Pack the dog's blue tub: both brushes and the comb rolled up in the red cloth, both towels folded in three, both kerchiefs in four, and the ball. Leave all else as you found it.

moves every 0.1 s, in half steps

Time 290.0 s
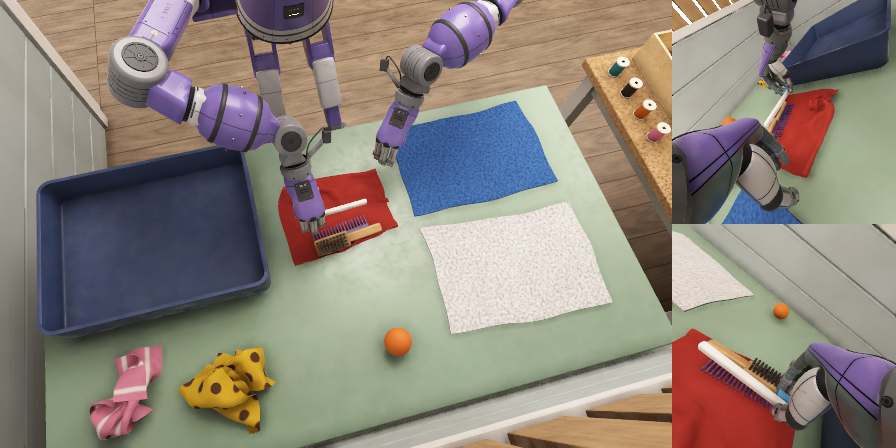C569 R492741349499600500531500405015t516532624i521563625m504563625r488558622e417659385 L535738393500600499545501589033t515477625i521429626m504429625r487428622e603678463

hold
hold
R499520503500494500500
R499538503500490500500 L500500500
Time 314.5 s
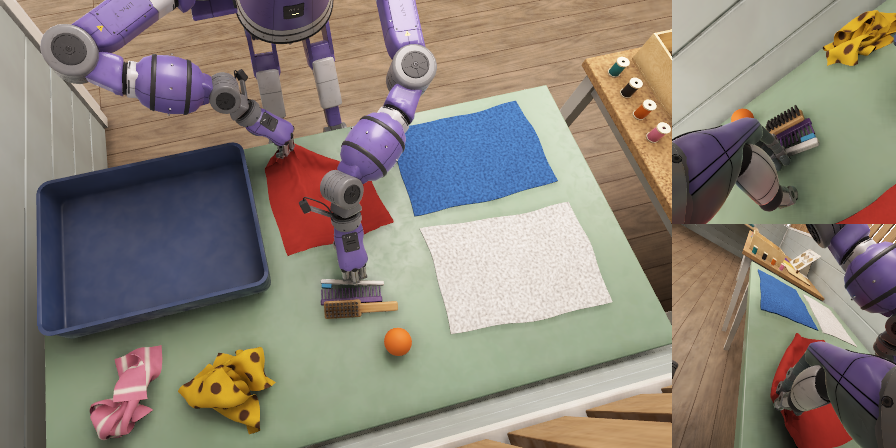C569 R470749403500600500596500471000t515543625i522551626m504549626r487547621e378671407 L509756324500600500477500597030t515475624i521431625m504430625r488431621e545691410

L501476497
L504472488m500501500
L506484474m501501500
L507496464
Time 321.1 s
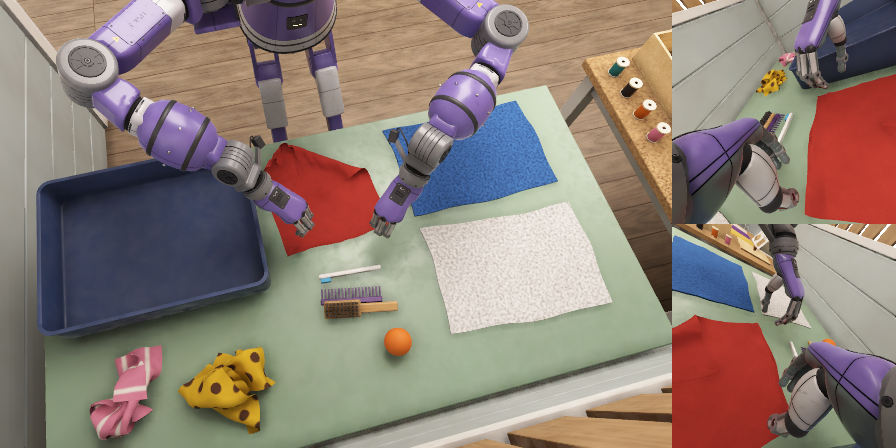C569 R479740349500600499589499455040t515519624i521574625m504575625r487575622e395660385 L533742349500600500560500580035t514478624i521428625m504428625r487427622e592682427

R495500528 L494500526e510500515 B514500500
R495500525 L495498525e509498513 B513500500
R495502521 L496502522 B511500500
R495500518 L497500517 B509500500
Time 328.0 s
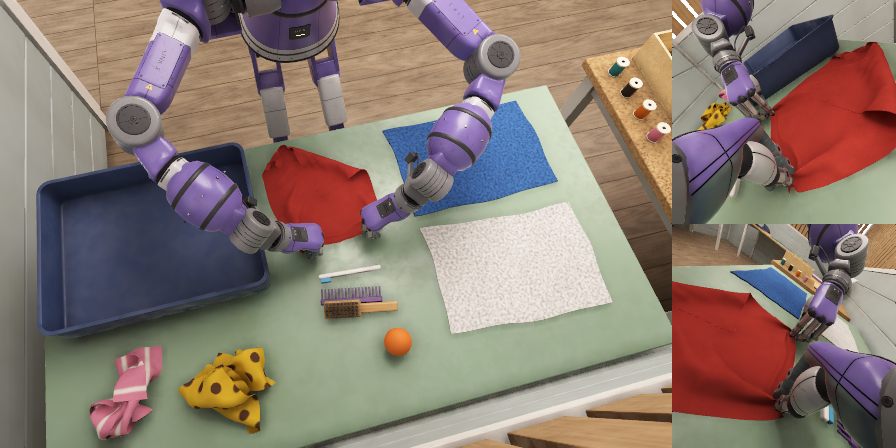C569 R487756337500600500598500519000t514541625i522550626m503546624r487547622e410680371 L528756350500600499594500533000t514457625i522449626m505451626r487453622e588691417

hold
hold
hold
hold
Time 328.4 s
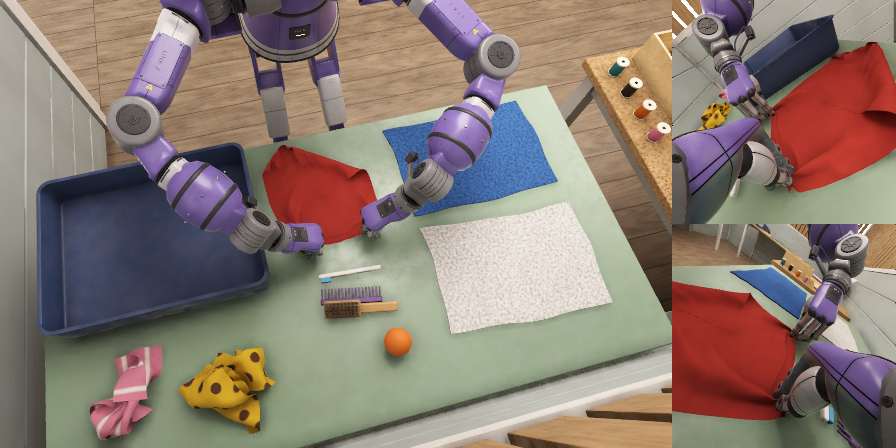C569 R487756337500600500598500519000t512544624i522551626m503544623r487547622e410680371 L528756350500600499594500533000t514457625i521449626m505451626r487453622e588691417

Rt507534482
hold
R500504500 L502504499
R498490501 L502492499
R499476503 L502478499
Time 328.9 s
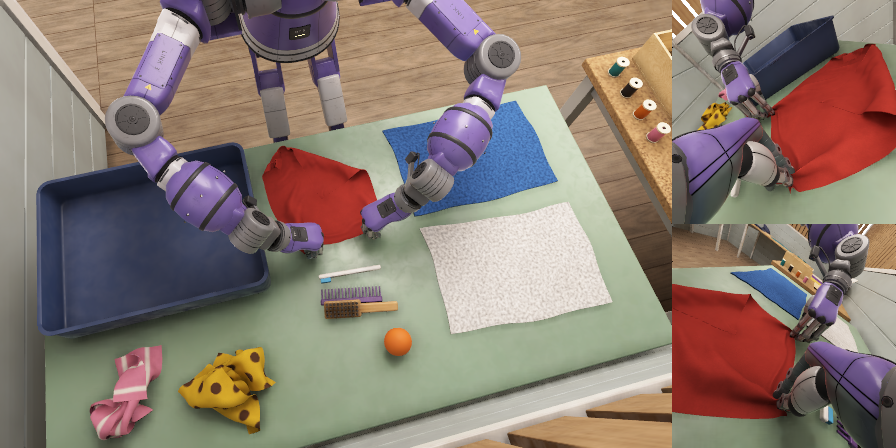C569 R487755338500600500598500519000t513544624i522551626m503544623r487547622e410680371 L528755350500600500594500533000t514457625i522449626m505451626r487453622e589691417

R501468502i496476488 L503466498
R500462500 L504462499e506478498
R502448499 L508448497e509470499
R504434499t507534482m502493496 L508434497e512464499
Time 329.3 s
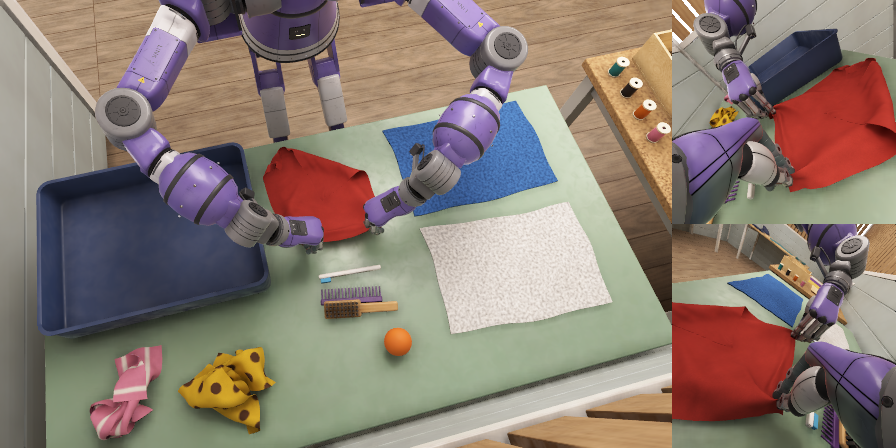C569 R487745338500600500598500519000t513544624i522551626m503544623r487547622e408675372 L529745349500600500594500533000t513457625i522449626m505450627r487453622e590686417

R507426500e494460499 L511426498
R509422499e499458498 L512422497
R509422499e500458500 L511422498
R508422497e503460501 L509422496
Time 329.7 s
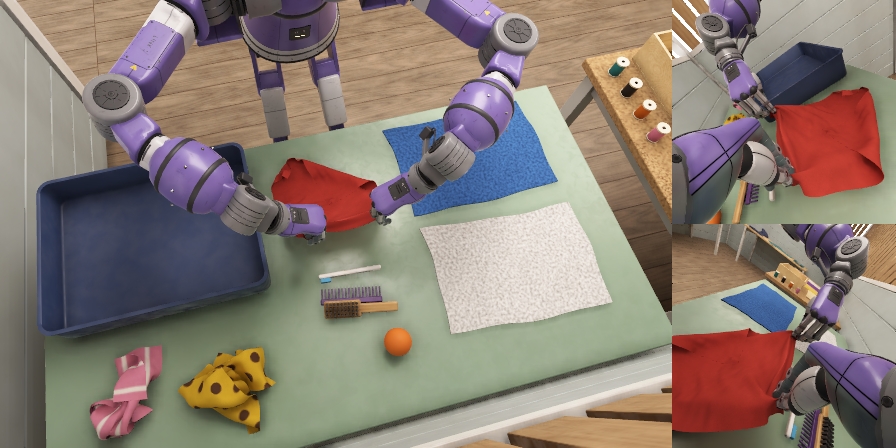C569 R489728337500600500598500519000t513545624i523551626m504545624r487547622e407666372 L531728349500600500594500533000t513457625i521449626m505450627r487453622e593679417

R506422498 L508422494
R506424498 L507424493
R506426494 L507426493
R504424492e506466501 L506424491
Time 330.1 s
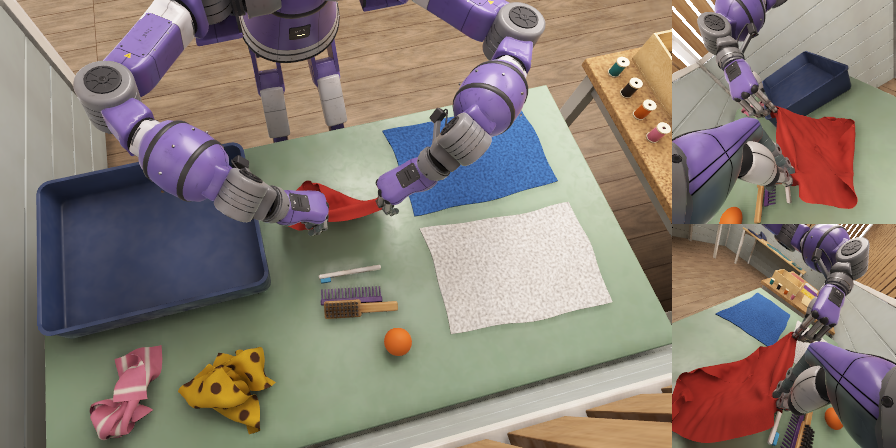C569 R490711336500600500598500519000t513545624i523551626m504545624r487547622e408659372 L533711347500600500594500533000t513457625i521449626m505450627r487453622e593672416

R504422492500502500500e511460502 L505422489
R506424491e513466501 L505424489502502499500
R507422488500502500500e514466503 L505422487
R504426488500504500500 L505426487
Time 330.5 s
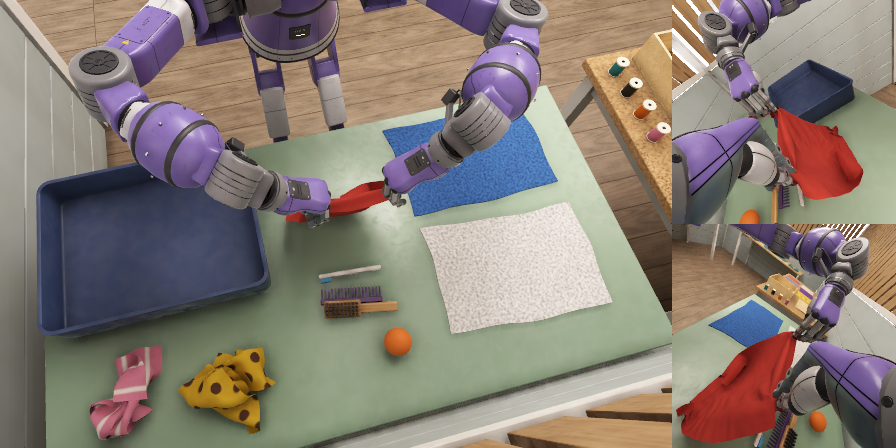C569 R491694334500600500598500518000t513545624i523551626m504545624r487547622e410651372 L534694345500600500595500532000t513457625i521449626m505450627r487453622e590664414

R505424487 L504424485
R505424487500504500500 L504422485e480456485
R504426485e526466502 L504426485500502500500
R505430487500502500500e527462504 L504432485
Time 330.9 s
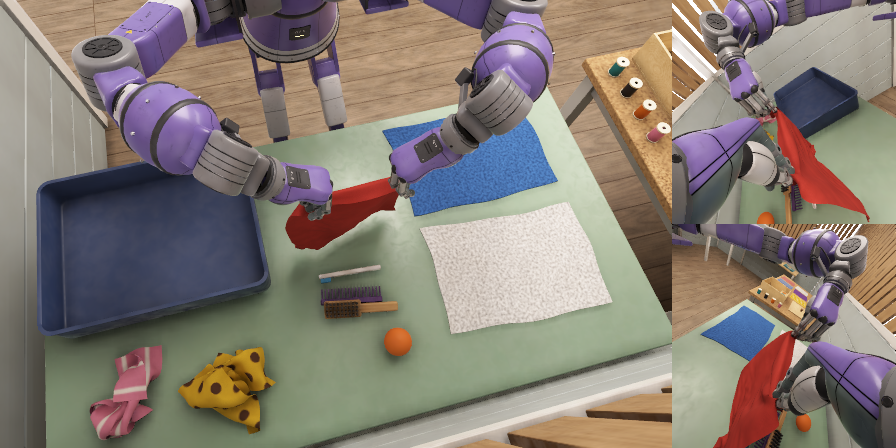C569 R492677331500600500599500515000t513545624i523551626m504545624r487547622e415645373 L535677341500600500595500532000t513457625i522449626m505450627r487453622e586655410

R503458491500502500500e519480499 L503458491
R501492497e504500499
hold
R500500500
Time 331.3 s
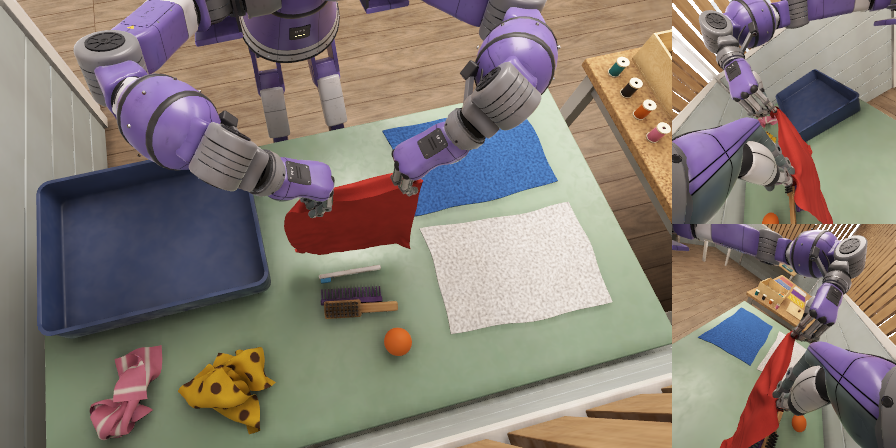C569 R492674331500600500599500515000t513545624i523551626m504545624r487547622e417642373 L536674341500600500595500531000t513457625i522449626m505450627r487453622e584652409

hold
L500500500
hold
hold
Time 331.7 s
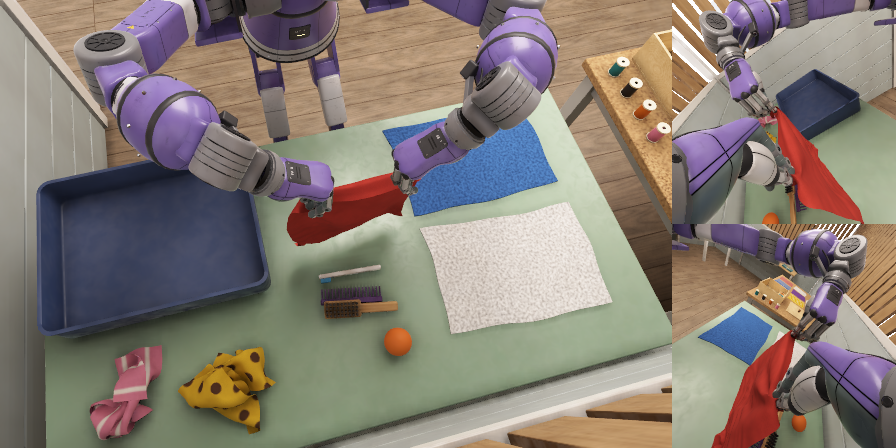C569 R492674331500600500599500515000t513545624i523551626m504545624r487547622e417642373 L536674341500600500595500532000t513457625i522449626m505450627r487453622e584652409

hold
hold
hold
hold
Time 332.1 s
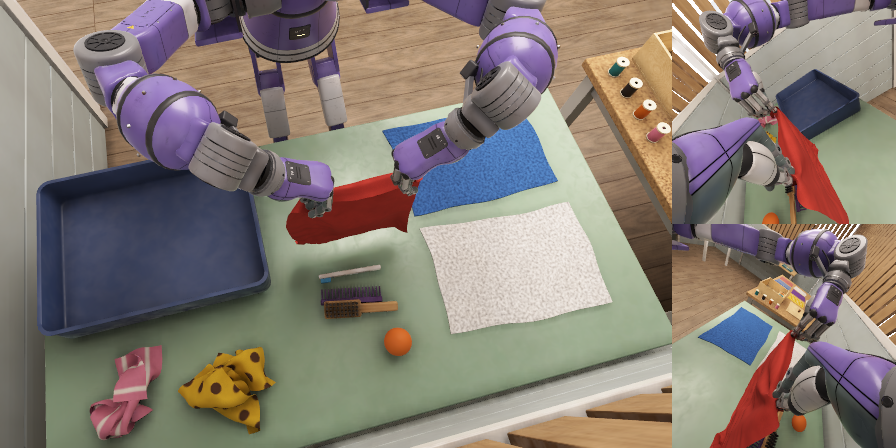C569 R492674331500600500599500515000t513545624i523551626m504545624r487547622e417642373 L536674341500600500595500532000t513457625i522449626m505450627r487453622e584652409

hold
hold
hold
hold
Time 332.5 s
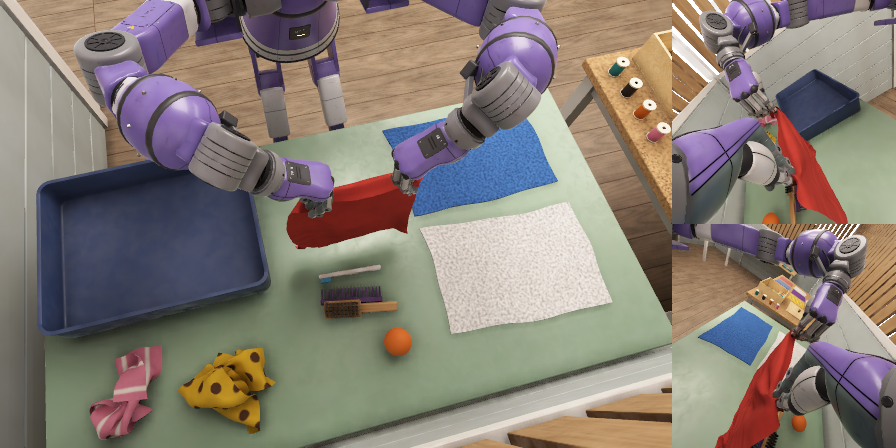C569 R492674331500600500599500515000t513545624i523551626m504545624r487547622e417642373 L536674341500600500595500532000t513457625i522449626m505450627r487453622e584652409

hold
hold
hold
hold
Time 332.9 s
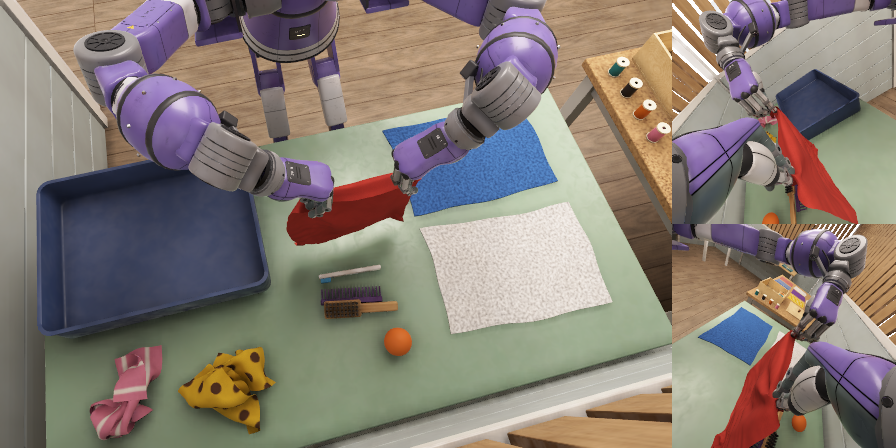C569 R492674331500600500599500515000t513545624i523551626m504545624r487547622e417642373 L536674341500600500595500532000t513457625i522449626m505450627r487453622e584652409

hold
hold
hold
hold
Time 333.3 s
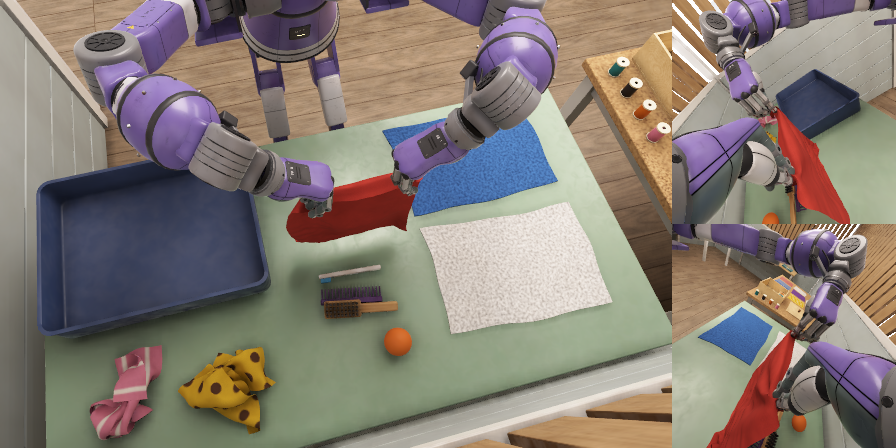C569 R492674331500600500599500515000t513545624i523551626m504545624r487547622e417642373 L536674341500600500595500532000t513457625i522449626m505450627r487453622e584652409

hold
hold
hold
hold
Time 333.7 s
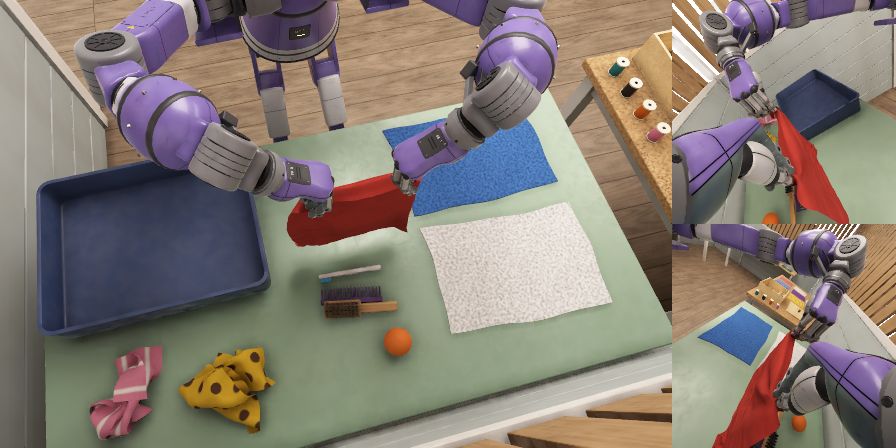C569 R492674331500600500599500515000t513545624i523551626m504545624r487547622e417642373 L536674341500600500595500532000t513457625i522449626m505450627r487453622e584652409

hold
hold
R503502493 L503502493
R503506486 L503506486
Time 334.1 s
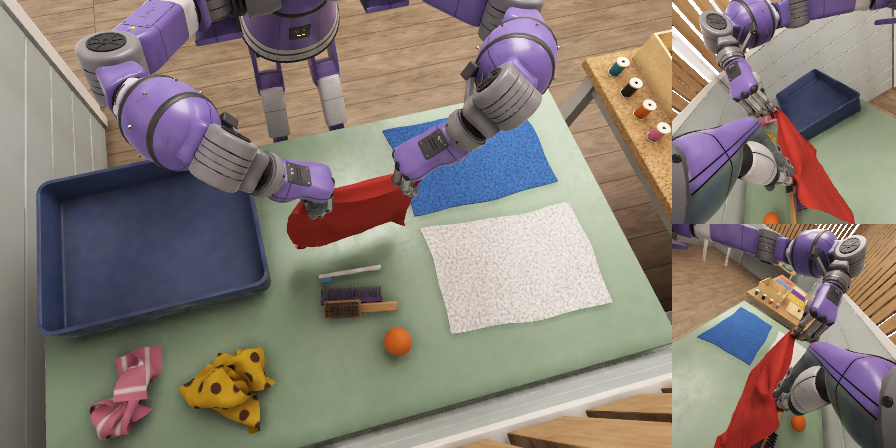C569 R492674330500600500599500515000t513545624i523551626m504545624r487547622e418642373 L536675340500600500595500532000t513457625i522449626m505450627r487453622e583652409

R503512486 L503512486
R500516493 L500516493
R499524503 L499522503
R497528514 L497528514500502500500
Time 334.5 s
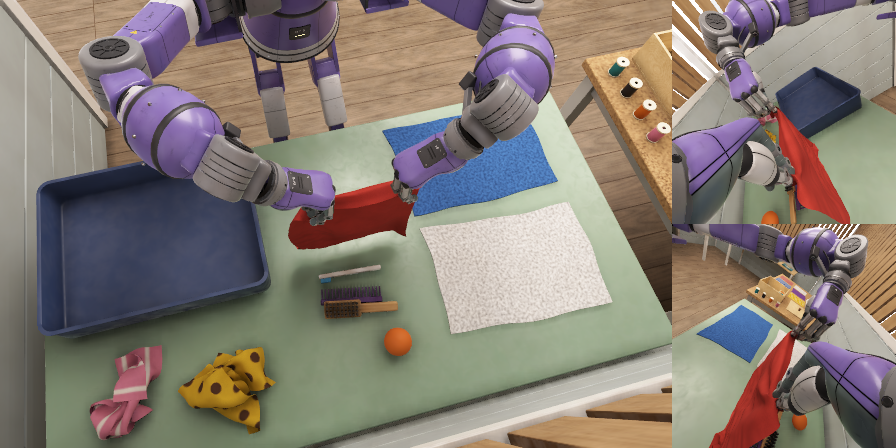C569 R493679329500600500599500515000t513545624i523551626m504545624r487547622e418644372 L536679339500600500595500531000t513457625i522449626m505450627r487453622e583654408

R494532526500498500500 L495534528
R491536537500496500500e463508510 L491536537500502500500
R489536541 L491534540500504500500
R489534541500498500500 L489536541
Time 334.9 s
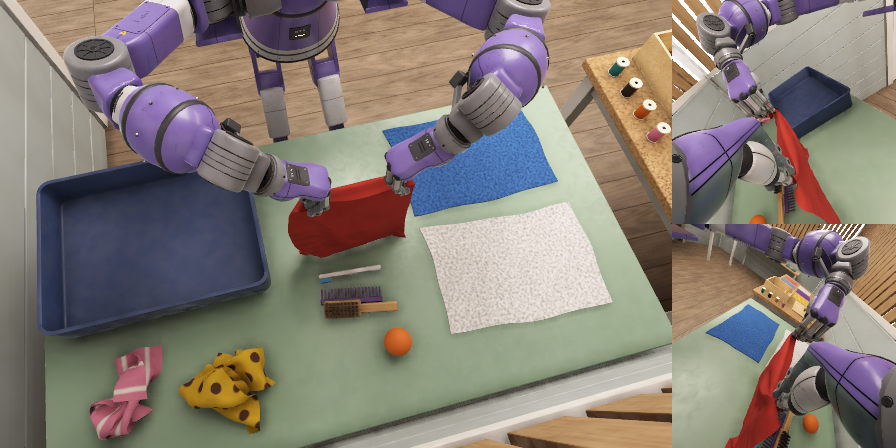C569 R491687337500600500599500516000t513545624i523551626m504545624r487547622e411646374 L534687347500600500596500529000t513457625i522449626m505450627r487453622e589659413

R489538541500496500500 L489538541500502500500
R489542544 L490542546501504502500
R490544546502498499500 L490544546
R489548548502498499500e468510514 L489550548500502500500
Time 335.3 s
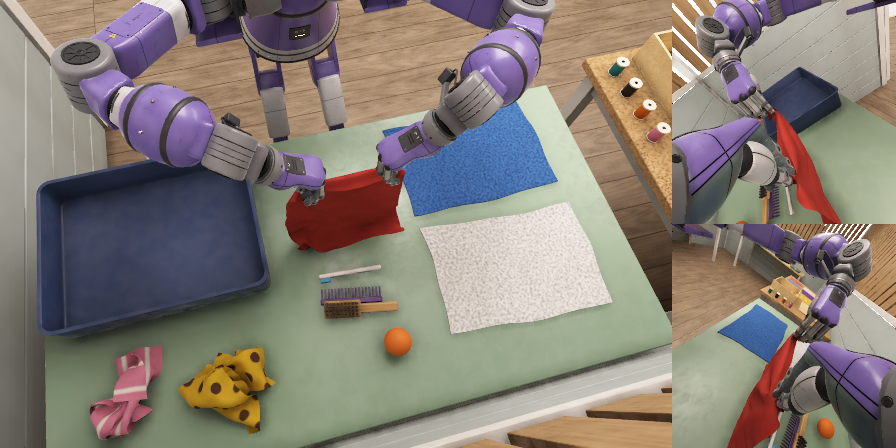C569 R489696347500600500598500519000t513545624i523551626m504545624r487547622e403650376 L532696357500600500596500527000t513456625i521449626m505450627r487453622e595664419

R488550549e472510512 L489550548500502500500e524518532
R486550548500498500500 L489550548e521518531
R488552547500496500500 L488552547501502502500e519518531
R488554547 L488554547500504500500
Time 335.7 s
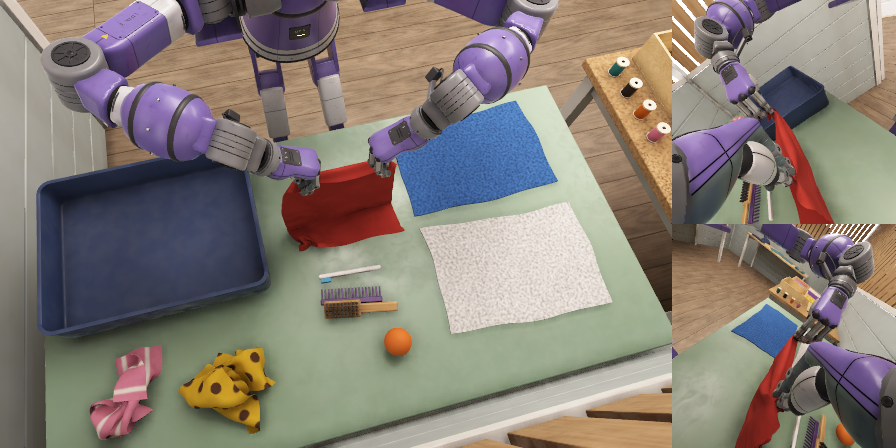C569 R486707357500600499598500521000t513545624i523551626m504545624r487547622e397653379 L529707367500600500597500526000t513456625i521449626m505450627r487453622e600668426

R488552547 L488550547500504500500
R488552547 L489552548
R488550547500498500500 L490550546
R488552547 L488554547500502500500
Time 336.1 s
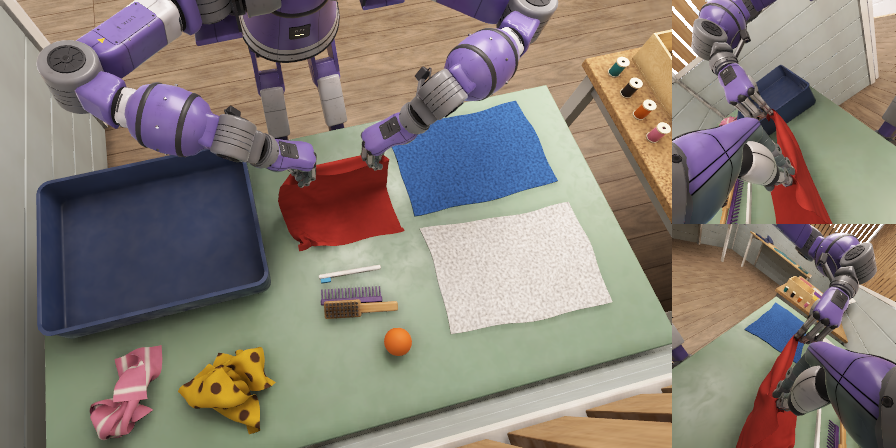C569 R483719367500600499598500521000t513545624i523551626m504545624r487547622e392657382 L527719378500600500597500525000t513456625i521449626m505450627r487453622e603673432

R488552547502498499500 L488552547
R489552548e488514508 L489552548
R489554548501498502500 L489552548500502500500e508514523
R490550546 L490550546e507512522
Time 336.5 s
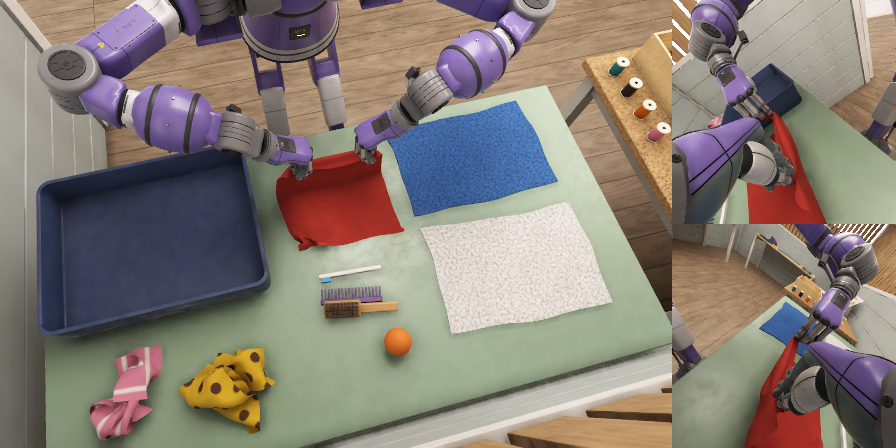C569 R481730378500600500597500523000t513545624i523551626m504545624r487547622e389661383 L524730388500600500597500523000t513456625i521449626m505450627r487453622e605677438

R488550547 L488550547e505518521
R487548545 L488550547e505518521
R489546544 L490546546
R491540540 L491538540
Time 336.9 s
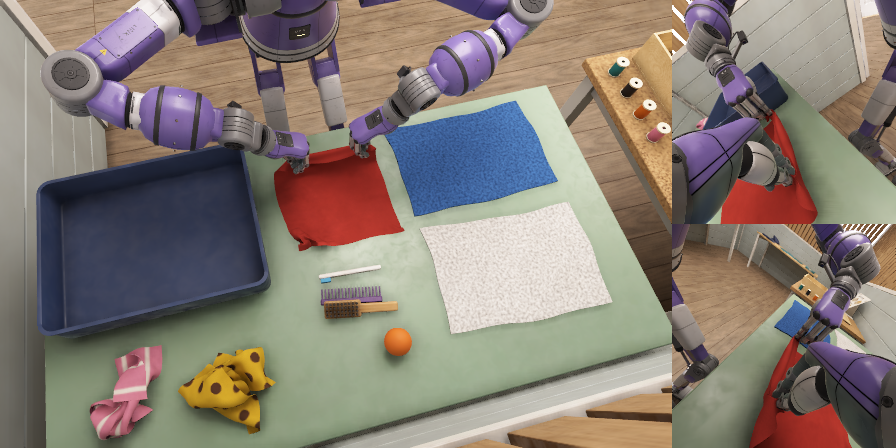C569 R479741388500600500597500523000t513545624i523551626m504545624r487547622e387665384 L522741398500600500597500523000t513456625i521449626m505450627r487453622e606680442

R491540540 L490538538
R490538538 L491538537
R490538538 L492538539
R490538538 L491538540
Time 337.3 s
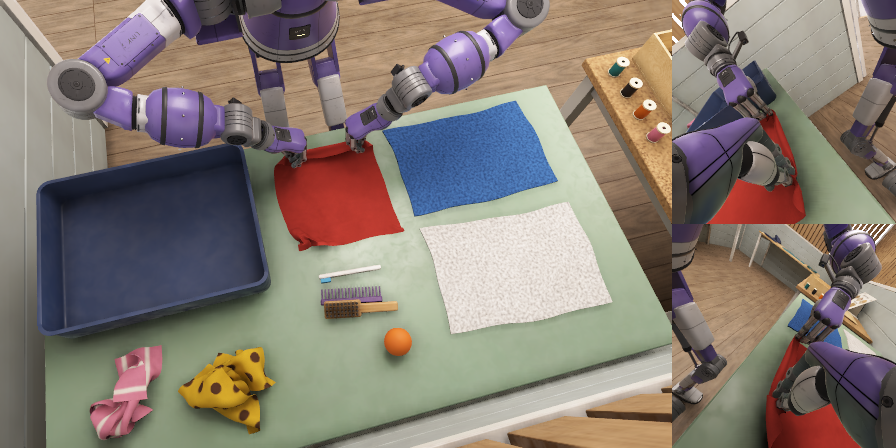C569 R477749396500600500597500523000t513545624i523551626m504545624r487547622e386670385 L520749406500600500597500523000t513456625i521449626m505450627r487453622e606684446

R491536537 L491536537
R492532534 L491532533
R492526527 L492526527
R495518521 L495520521
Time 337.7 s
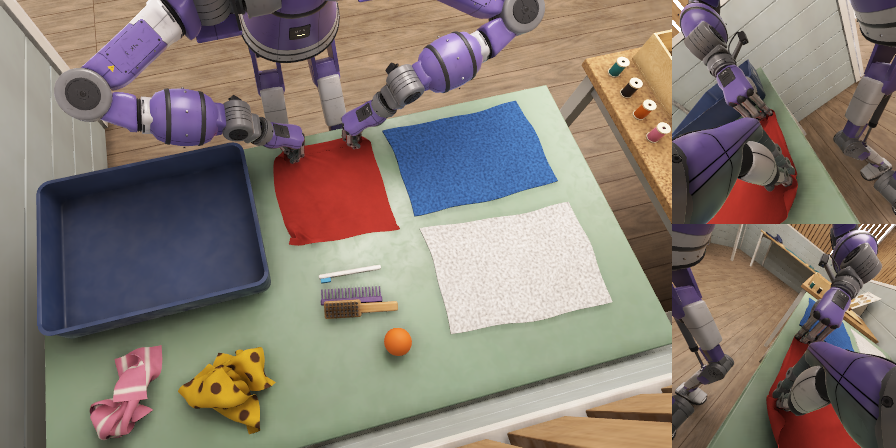C569 R475755402500600500597500523000t513545624i523551626m504545624r487547622e385676387 L518755413500600500597500523000t513456625i521449626m505450627r487453622e606688449

R498510511 L498510511
hold
R500502500 L501506502503500501500
hold
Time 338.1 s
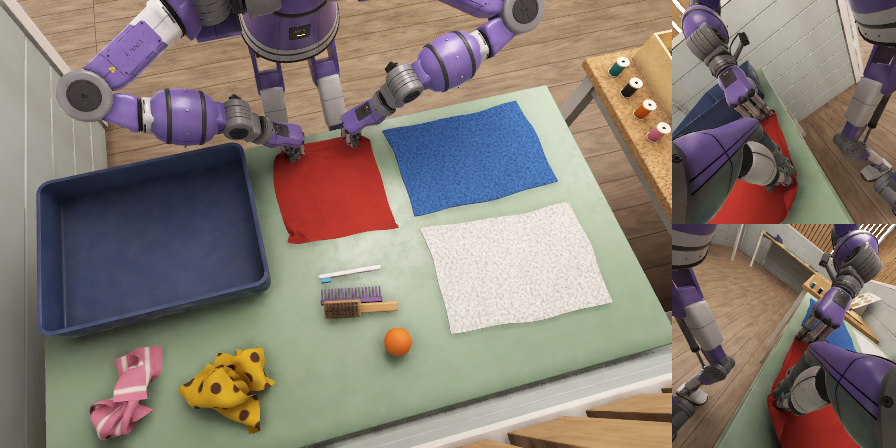C569 R475756404500600500597500523000t513545624i523551626m504545624r487547622e385678387 L518756414500600500597500523000t513456625i521449626m505450627r487453622e606689449

hold
hold
R502486492506500501500 L506490494507500500500
R504470485511498502500e501478494 L508474487513500501500
R508460483512498504500 L506462484512500504500
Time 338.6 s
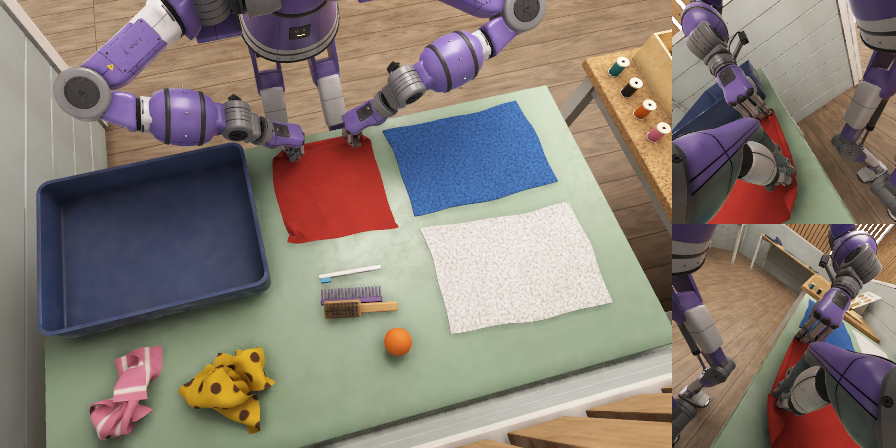C569 R475753402499600504597500523000t513545624i523551626m504545624r487547622e385675386 L519753413499600504597500523000t513456625i521449626m505450627r487453622e606687448

R505456487512500504500 L505456487512500504500
R505448489515502504500 L505448489517500503500
R504436488518502505500 L502436489519500504500e502470482
R502430489519500504500 L502430489519500504500e501468480
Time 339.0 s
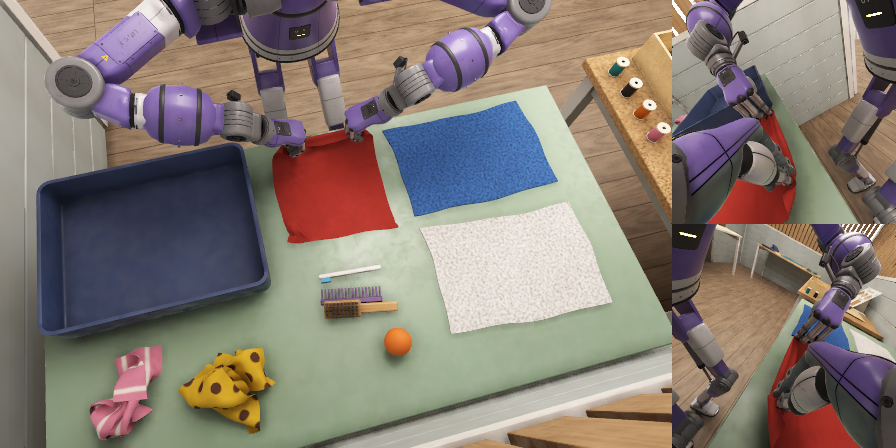C569 R476742400496599515597501523000t513545624i523551626m504545624r487547622e386669386 L519741411496599515597500523000t513456625i522449626m505450627r487453622e607682445

R502428492519502504500 L503428491519498504500e499472484
R503426493521502505500 L502428492519498504500e500474486
R503426493518502505500 L502428492518498505500
R501430494515502504500 L501430494517498503500
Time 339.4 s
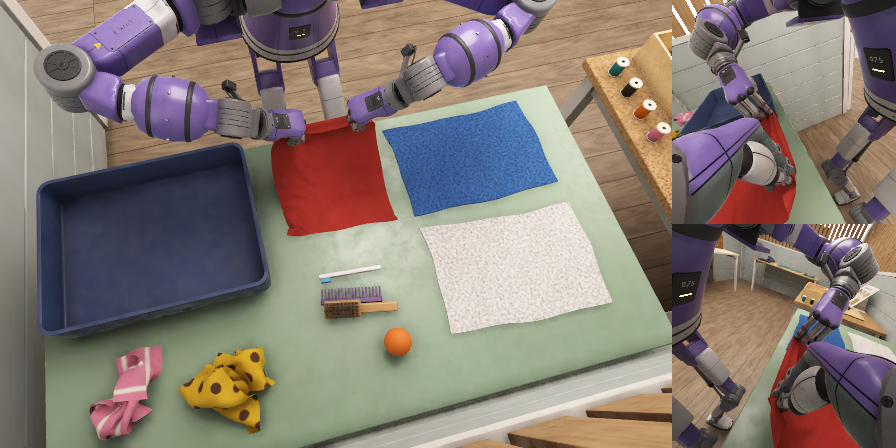C569 R477725399493596528598501522000t513545624i523551626m504545624r487547622e385663386 L520726409493596529597500525000t513456625i522449626m505450627r487453622e607676442

R501428494515502504500 L501426494514498503500
R501428497512502504500 L501428497511498502500
R502430499507502503500e501470504 L501430497507498500500e501488494
R500438500504502502500e499470506 L500438500504498499500e497470492
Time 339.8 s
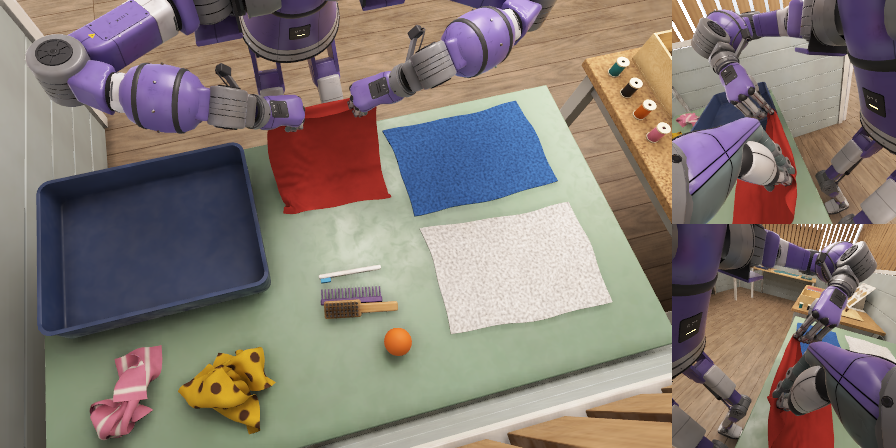C569 R477709399492593536598501520000t513545624i523551626m504545624r487547622e385658387 L520709409491593536597499526000t513456625i522449626m505450627r487453622e606672440

R500446500501502502500e499478506 L500446500502498499500
R501450502e501480504 L500448500
R501448502500502500500 L499448503502498499500
R499448503501504502500 L499450503502498499500
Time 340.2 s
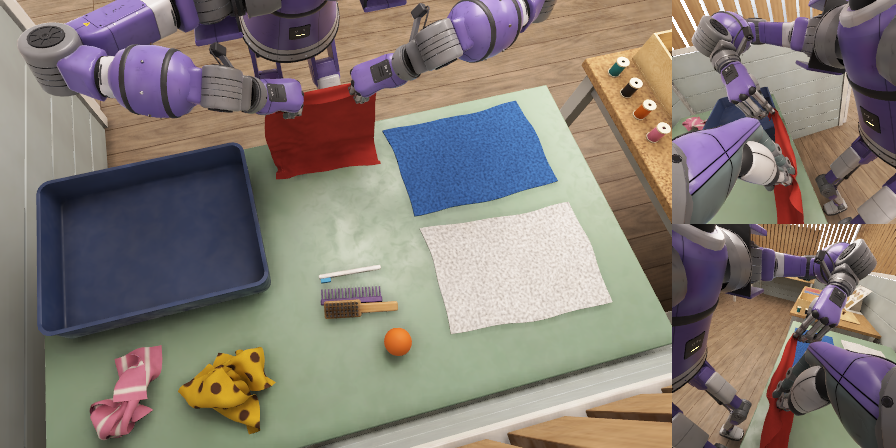C569 R477698399491593536598502519000t513545624i523551626m504545624r487547622e385653388 L520698409492593536596498527000t513456625i522449626m505450627r487453622e606665440

R499448503 L499448503502496499500
R498448504500502500500 L498448504
R499448506500502500500 L498448504500498500500
R499448506501502502500 L499448506500498500500
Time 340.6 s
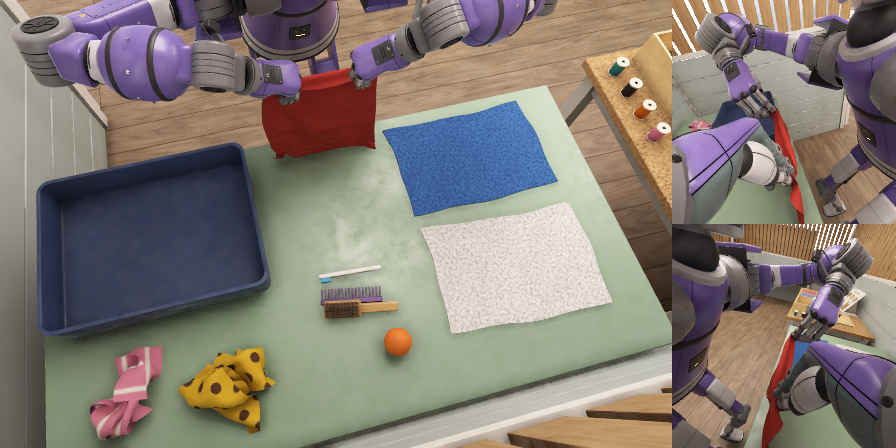C569 R476686400492593536599502516000t513545624i523551626m504545624r487547622e385649390 L520686410491593536596497529000t513456625i522449626m505450627r487453622e605661439

R500454507501502502500 L498452508502498499500
R499470506 L499470506502498499500
hold
hold
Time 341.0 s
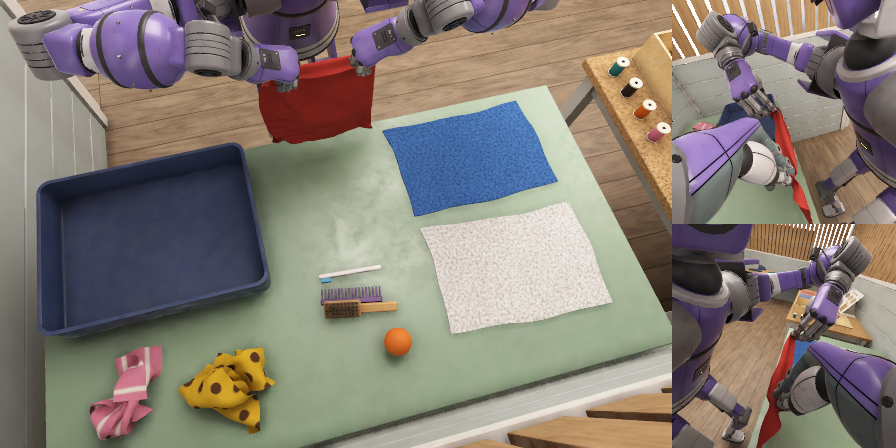C569 R476679401491593536599503516000t513545624i523551626m504545624r487547622e385647390 L519679411492593537595497531000t513456625i522449626m505450627r487453622e605658438

hold
hold
hold
hold
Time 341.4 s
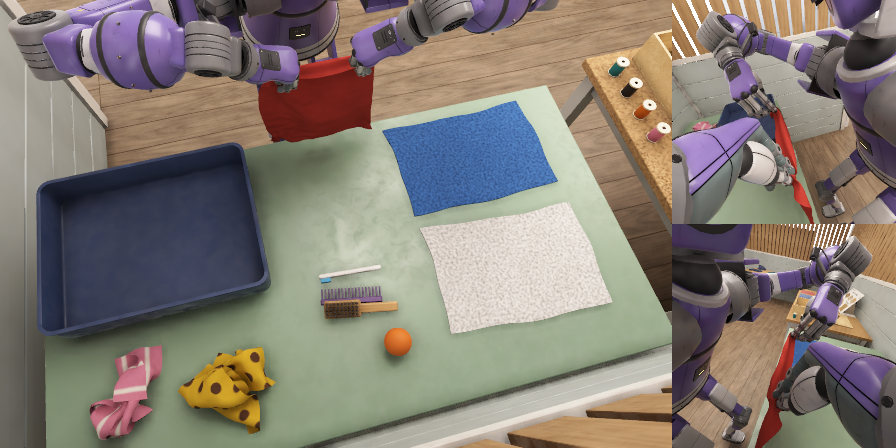C569 R476680401491593537599503516000t513545624i523551626m504545624r487547622e385647390 L519679411491593537595497531000t513456625i522449626m505450627r487453622e605658438

hold
hold
hold
hold
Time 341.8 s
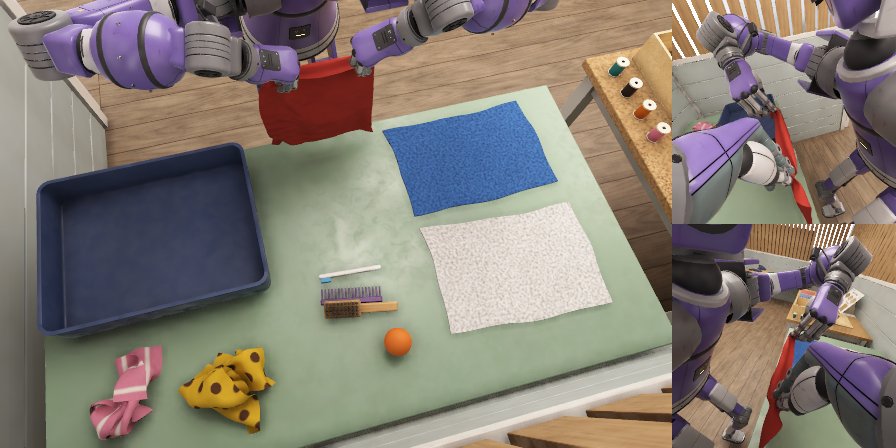C569 R476680401491593537599503516000t513545624i523551626m504545624r487547622e385647390 L519679411491593537595497531000t513456625i522449626m505450627r487453622e605658438

hold
hold
hold
hold
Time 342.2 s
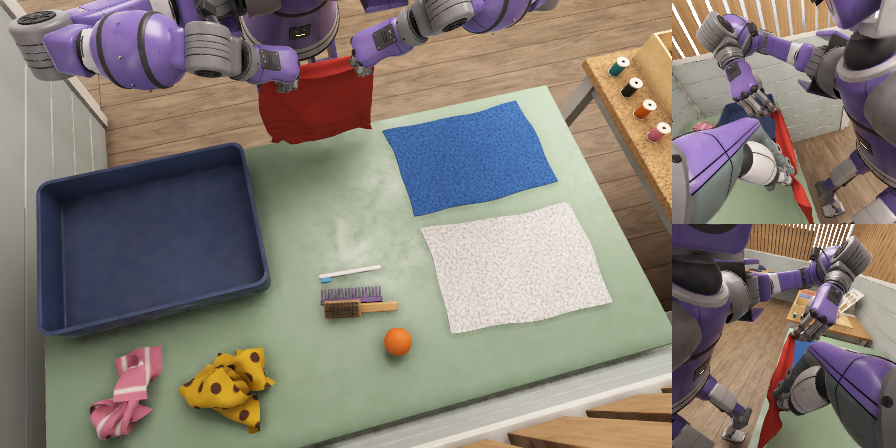C569 R476680401491593537599503516000t513545624i523551626m504545624r487547622e385647390 L519680411491593537595497531000t513456625i522449626m505450627r487453622e605658438

hold
R500508500 L500508500
R501518497 L501518497
R502522496 L501522494e503504505
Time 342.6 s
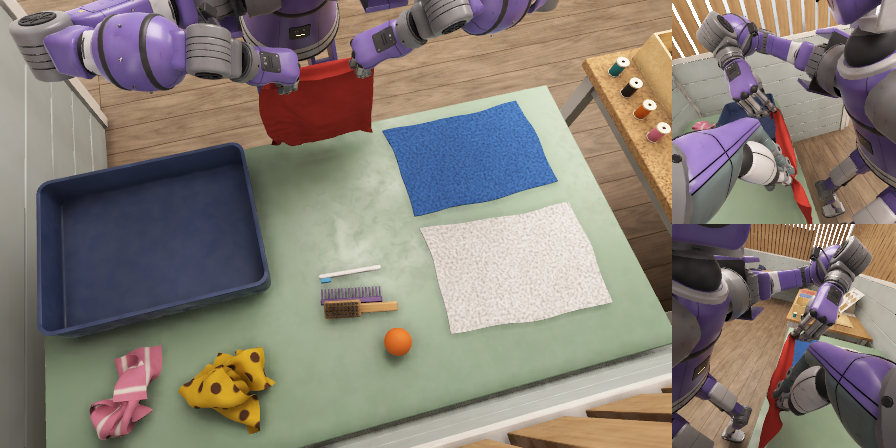C569 R476681401491593536599503516000t513545624i523551626m504545624r487547622e385648390 L519681411491593537595497531000t513456625i522449626m505450627r487453622e605659438

R501524494500502500500 L501524494
R502528489 L502528489
R504534481497500499500 L505534479497500499500
R508536468494500499500 L509536470494500499500
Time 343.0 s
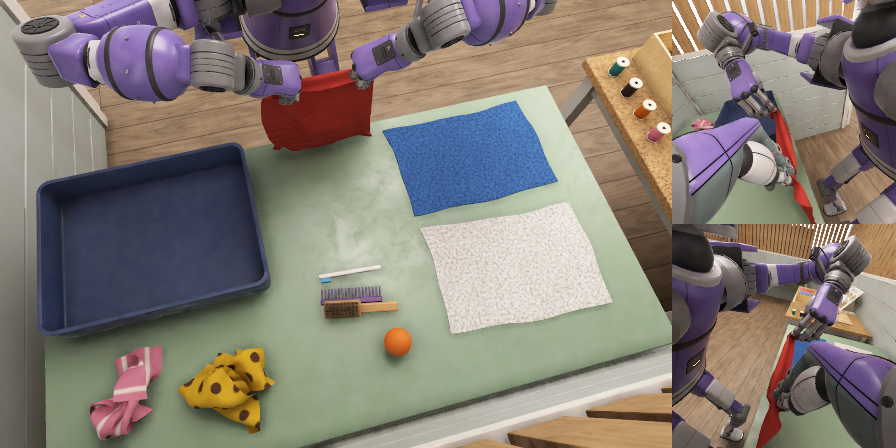C569 R477688398492593536599503515000t513545624i523551626m504545624r487547622e385650389 L520688408492593536595497530000t513456625i522449626m505450627r487453622e605661438

R510536462494500499500 L510536464494498499500
R509534460494500499500 L509534460493498497500
R509534460492500498500e512504489 L509534460493500497500
R509536460492500498500 L509536460492500498500e494508487
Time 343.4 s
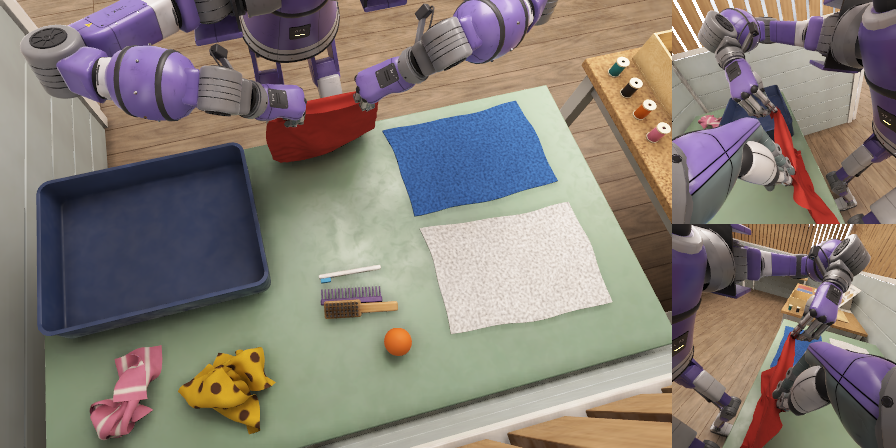C569 R479695389492595532599503515000t513545624i523551626m504545624r487547622e388653386 L522695400493594532595497531000t513456625i522449626m505450627r487453622e604665436

R511538459492500498500 L511538459492500498500
R511542456492500498500 L511542456492500498500
R512546453491500497500 L510548454492500498500
R511550452491500497500 L511548452491500497500
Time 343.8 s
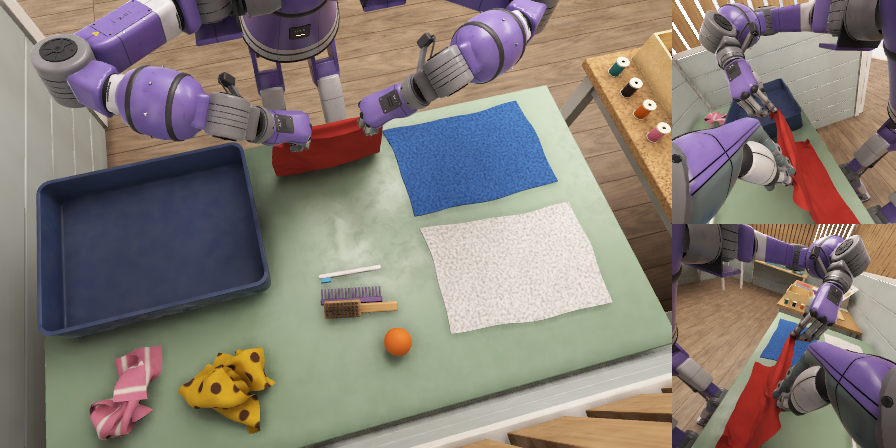C569 R481705379494596526599502515000t513545624i523551626m504545624r487547622e391656383 L524705390494596527595498531000t513456625i522449626m505450627r487453622e603668433

R510550454491500497500 L512548453491500497500
R511548456489500498500 L510548454489500498500
R512548453489502498500e517512486 L512550453489500498500e494514487
R512548453491502497500e517512486 L513550455489500498500e497502492
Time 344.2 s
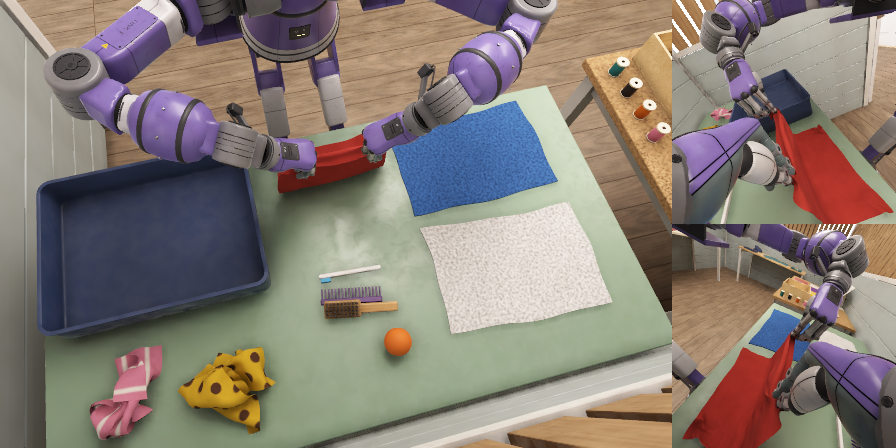C569 R484716369495598519599502515000t513545624i523552626m504545624r487547622e394660379 L527716379495598520595498531000t513456625i522449626m505450627r487453622e602672430

R511550452491500497500 L512550453489500498500e490520485
R510550454489500498500 L510548454491500497500e489526483
R510550454489500498500 L510550454491500497500
R510550454491500497500 L512550453489498498500
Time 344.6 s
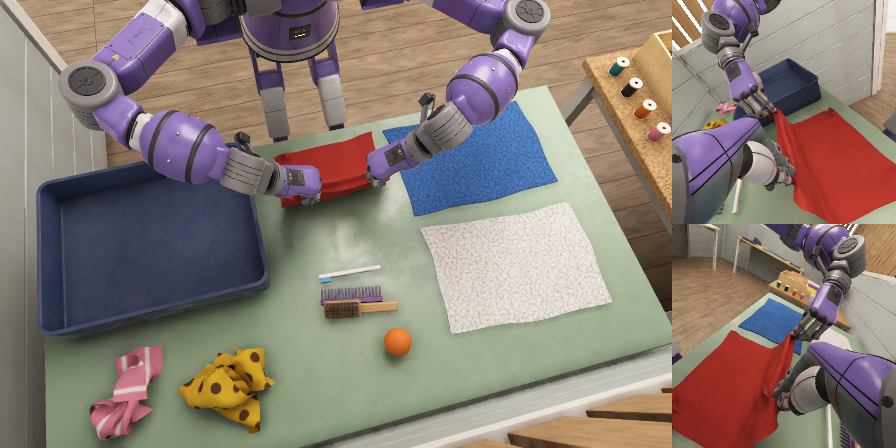C569 R486727359497599512599501515000t513545624i523552626m504545624r487547622e399664376 L529727369497599513595499531000t513456625i522449626m505450627r487453622e599676426

R512548453492500498500 L512548453489498498500
R512548453492502498500 L512548453491500497500
R512548453492502498500 L510548454492500498500
R509546456492500498500 L510546457493500497500
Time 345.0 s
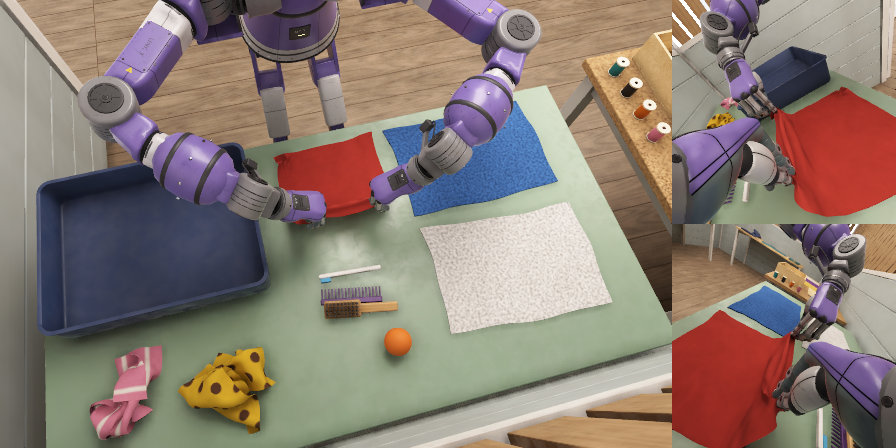C569 R489738348499600507599501514000t513545624i523552626m504545624r487547622e404671373 L532737358498600506595500531000t513456625i522449626m505450627r487453622e595682422

R509540460492500498500e525518490 L509540460493500497500
R509536463e527516489 L510536462494500499500
R509536463494500499500e527522489 L510538464494500499500
R509540463494500499500e528526491 L509538463494500499500
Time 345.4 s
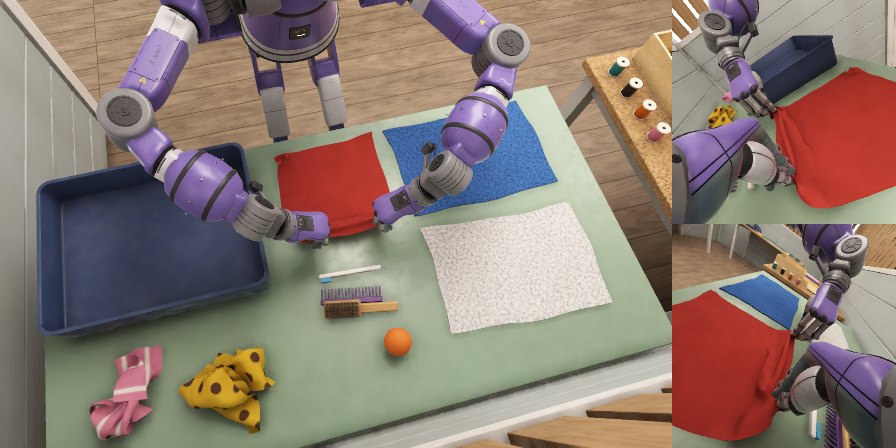C569 R491746339499600503599500515000t513546624i523552626m504545624r487547622e410676371 L534746350499600503595500531000t513456625i522448626m505450627r487453622e591686417

R510536462 L509534460494500499500
R510534464497500499500 L510534464
R507530471497500499500 L507530471
R505524475 L506524477
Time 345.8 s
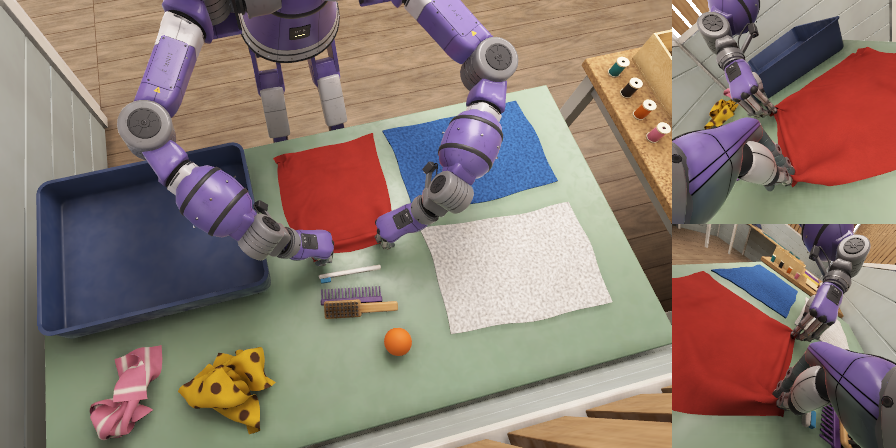C569 R493754332500600501599500515000t513546624i523552626m504545624r487547622e416681369 L536754342500600501595500531000t513456625i522449626m505450627r487453622e585690413

R504518481 L504518481
L502512489
R501504497
hold
